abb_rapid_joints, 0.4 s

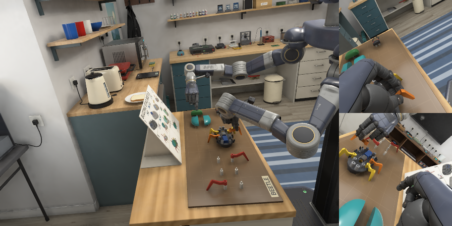R joints 31 70 -52 37 100 -95 -88, 598 -202 941, 0 25 -97, 0 97 25, 62, tips 15 -6 124, 15 99 125, 6 44 74, -10 40 66, -22 39 59. L joints 33 61 -76 84 98 -79 -42, 421 23 912, -26 -6 -96, 1 100 -7, 0, tips 15 -40 124, 23 -55 125, 6 -55 126, -10 -42 56, -22 -42 51. Torso joints 563. Base. Camera 643 1006 1480, 8 -90 -42, -99 -4 -12
T_ROB_R: MoveAbsJ [30.9,70.4,-52.5,37.0,100.3,-94.5,-88.1], vmax, fine, tool0;
T_ROB_R: g_MoveTo 61.9;
T_ROB_R: Set_thumb [15.1,-5.6,124.4];
T_ROB_R: Set_index [15.0,98.8,125.2];
T_ROB_R: Set_middle [5.9,43.9,74.1];
T_ROB_R: Set_ring [-9.9,40.1,66.1];
T_ROB_R: Set_little [-21.7,39.0,59.4];
T_ROB_L: MoveAbsJ [32.9,61.3,-75.6,83.6,97.9,-79.4,-41.7], vmax, fine, tool0;
T_ROB_L: g_MoveTo 0.0;
T_ROB_L: Set_thumb [14.5,-40.4,123.9];
T_ROB_L: Set_index [23.3,-55.5,125.4];
T_ROB_L: Set_middle [6.4,-55.1,125.6];
T_ROB_L: Set_ring [-9.7,-42.4,56.0];
T_ROB_L: Set_little [-21.9,-41.6,50.7];
Set_torso [563.5];
Set_base [0.0,0.0,0.0];

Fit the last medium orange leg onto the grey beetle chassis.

T_ROB_R: MoveAbsJ [30.9,70.5,-52.4,37.1,100.3,-94.6,-88.0], vmax, fine, tool0;
T_ROB_R: g_MoveTo 62.2;
T_ROB_R: Set_thumb [15.3,-5.7,124.0];
T_ROB_R: Set_index [15.1,98.9,125.2];
T_ROB_R: Set_middle [5.9,43.9,74.2];
T_ROB_R: Set_ring [-9.9,40.2,66.0];
T_ROB_R: Set_little [-21.2,39.0,58.6];
T_ROB_L: MoveAbsJ [30.6,59.0,-77.2,81.7,96.3,-76.1,-42.7], vmax, fine, tool0;
T_ROB_L: Set_thumb [23.7,-87.5,90.7];
T_ROB_L: Set_index [17.9,-29.7,111.7];
T_ROB_L: Set_middle [3.6,-29.8,109.1];
T_ROB_L: Set_ring [-9.8,-42.6,55.8];
T_ROB_L: Set_little [-21.6,-41.6,50.7];
Set_torso [562.5];
